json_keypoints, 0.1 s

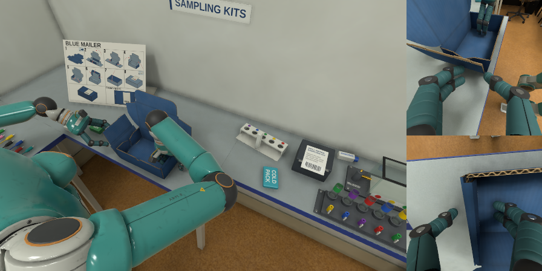R 451 -93 21, 8 -5 -100, 0 100 -5, 64, tips 0 -39 145, 12 41 145, -12 44 146. L 398 175 78, 31 -73 -61, -94 -33 -8, 33, tips 0 26 146, 12 -25 147, -12 -24 147. Base. Camera 63 -462 724, 59 35 -72, 50 -87 -1
{"right": {"points": [442.1, -86.7, 140.5, 451.1, -135.3, 23.3, 451.5, -51.1, 18.7], "thumb": [0.0, -39.1, 145.1], "index": [11.5, 41.1, 144.7], "middle": [-11.5, 43.6, 146.2]}, "left": {"points": [361.0, 262.2, 150.7, 373.0, 165.6, 75.5, 423.2, 183.5, 79.6], "thumb": [0.0, 25.7, 145.8], "index": [11.5, -25.3, 146.8], "middle": [-11.5, -24.4, 146.7]}, "base": [0.0, 0.0, 0.000]}

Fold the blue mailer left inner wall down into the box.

{"right": {"points": [441.6, -86.2, 133.0, 450.3, -139.9, 16.7, 450.8, -48.8, 10.5], "thumb": [0.0, -38.9, 145.1], "index": [11.5, 53.1, 147.7], "middle": [-11.5, 46.9, 146.5]}, "left": {"points": [366.8, 248.6, 170.9, 374.9, 162.2, 83.9, 425.6, 173.2, 93.7], "thumb": [0.0, 25.6, 145.9], "index": [11.5, -23.6, 146.8], "middle": [-11.5, -24.8, 146.8]}, "base": [0.0, -0.1, 0.000]}
